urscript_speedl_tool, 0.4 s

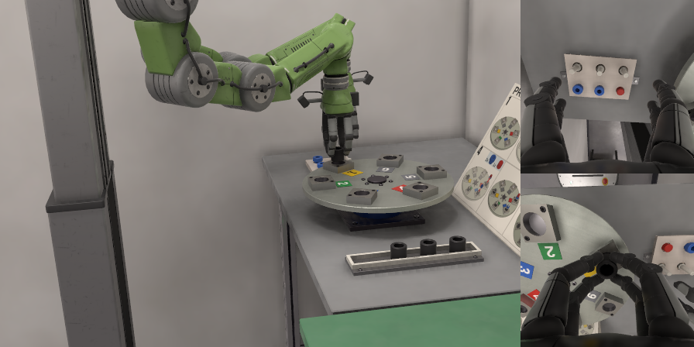R 154 513 1701, 0 100 0, -13 0 99, 8, tips 19 -13 146, 18 12 146, -18 11 146, -18 -12 146. L 183 516 1908, 0 100 0, 17 0 -98, 126, tips 18 74 147, 18 -74 147, -18 -74 147, -18 74 147. Base. Camera 645, -2 31 95, 100 6 0

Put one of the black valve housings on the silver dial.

speedl(in_tool([-0.003, 0.003, 0.022, 0.00, 0.00, 0.00]), a=5) # right
rq_move(255) # right
set_thumb([0.000, 0.000, 0.000]) # right
set_index([0.000, 0.000, 0.000]) # right
set_middle([0.000, 0.000, 0.000]) # right
set_ring([0.000, 0.000, 0.000]) # right
speedl(in_tool([0.000, 0.000, 0.000, 0.00, 0.00, 0.00]), a=5) # left
rq_move(0) # left
set_thumb([0.000, 0.000, 0.000]) # left
set_index([0.000, 0.000, 0.000]) # left
set_middle([0.000, 0.000, 0.000]) # left
set_ring([0.000, 0.000, 0.000]) # left
set_base([0.000, 0.000, 0.000])
